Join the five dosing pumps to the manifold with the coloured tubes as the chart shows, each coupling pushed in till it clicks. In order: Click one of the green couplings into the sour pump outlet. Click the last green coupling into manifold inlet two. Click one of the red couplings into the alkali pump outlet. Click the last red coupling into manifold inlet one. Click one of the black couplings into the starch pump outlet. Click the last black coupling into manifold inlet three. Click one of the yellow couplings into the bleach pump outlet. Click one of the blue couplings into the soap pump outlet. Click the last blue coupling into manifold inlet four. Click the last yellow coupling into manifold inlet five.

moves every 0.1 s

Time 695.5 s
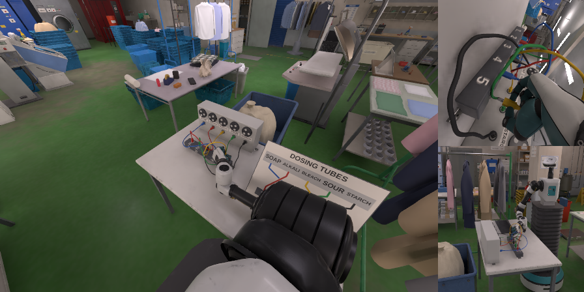C544 R515653394556536574420500560003t518534606i520557607m506546562r490543556l478542551e563626288 E451544

hold
hold
hold
hold
hold
hold
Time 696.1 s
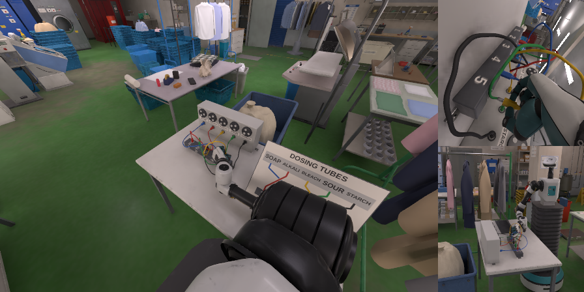C544 R515653394556536575420499560003t518534606i520557607m506546562r490543556l478542551e563626288 E451544

R506500495
R512501491
R509506492
R502510498
R492508505
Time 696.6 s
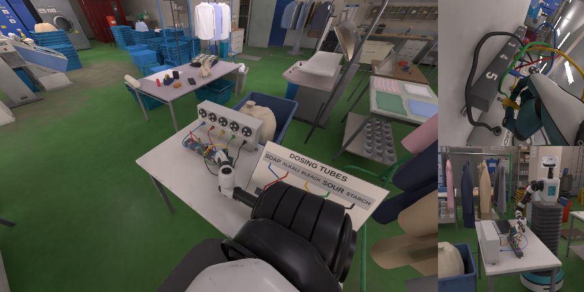C544 R518656392556536575420499560003t518534606i520557607m506546562r490543556l478542551e566625287 E451544

R483502511
R479500513
R482499511
R495496502
R508493493
